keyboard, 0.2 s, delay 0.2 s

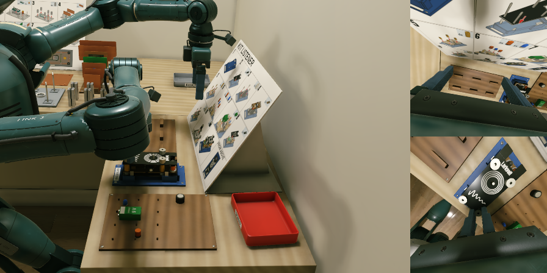R -150 519 878, 0 100 0, 88 0 -48, 15. L 9 429 1128, 0 100 0, 9 0 -100, 110. Base. Camera 584, 3 46 89, 100 -7 0

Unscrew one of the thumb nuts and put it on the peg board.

R> f1 e25 z14
